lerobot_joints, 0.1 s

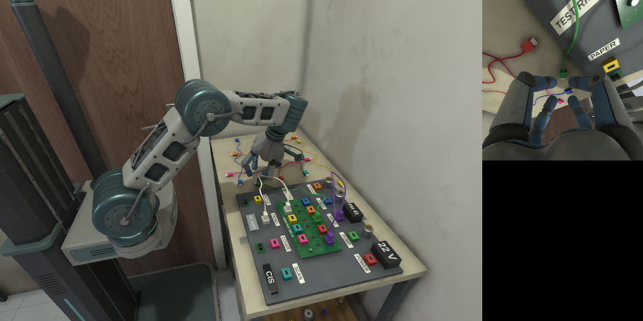R joints 73 -86 42 72 -55 71 -122, 463 56 58, -27 21 -94, -96 -14 24, 36, tips 0 -27 157, 28 0 157, 0 27 157, -28 0 157. Torso joints 543. Base. Camera 295 -598 562, 14 82 -56, 98 -20 -5
{"j1.pos": 72.9, "j2.pos": -85.7, "j3.pos": 42.0, "j4.pos": 72.3, "j5.pos": -54.7, "j6.pos": 70.8, "j7.pos": -122.4, "grip.pos": 22, "thumb_x.pos": 0.0, "thumb_y.pos": -27.5, "thumb_z.pos": 157.2, "index_x.pos": 27.5, "index_y.pos": 0.0, "index_z.pos": 157.3, "middle_x.pos": 0.0, "middle_y.pos": 27.2, "middle_z.pos": 157.0, "ring_x.pos": -27.5, "ring_y.pos": 0.0, "ring_z.pos": 157.0, "t1.pos": 542.6, "forward.pos": 0.0, "left.pos": 0.0, "turn_left.pos": 0.0}

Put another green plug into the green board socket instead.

{"j1.pos": 73.1, "j2.pos": -85.9, "j3.pos": 41.9, "j4.pos": 72.3, "j5.pos": -54.6, "j6.pos": 70.8, "j7.pos": -122.3, "grip.pos": 22, "thumb_x.pos": 0.0, "thumb_y.pos": -27.4, "thumb_z.pos": 157.3, "index_x.pos": 27.2, "index_y.pos": 0.0, "index_z.pos": 157.8, "middle_x.pos": 0.0, "middle_y.pos": 27.3, "middle_z.pos": 156.9, "ring_x.pos": -27.6, "ring_y.pos": 0.0, "ring_z.pos": 157.0, "t1.pos": 542.6, "forward.pos": 0.0, "left.pos": 0.0, "turn_left.pos": 0.0}
